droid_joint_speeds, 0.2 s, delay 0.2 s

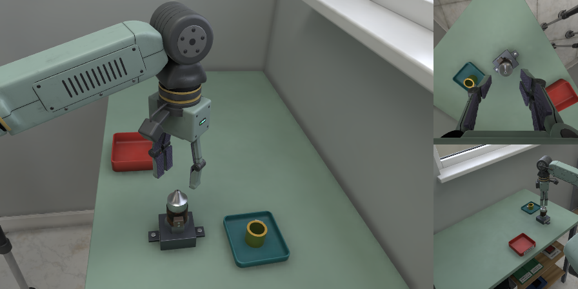R joints 70 114 -74 88 -67 105 149, 697 -181 171, 0 -1 -100, -82 57 -1, 56. Torso joints 588. Camera 694 -641 573, 12 80 -59, 99 -8 8

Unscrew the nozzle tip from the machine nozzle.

[0.06, -0.12, -0.11, 0.19, -0.10, -0.16, 0.05, 0.53, 0.000]
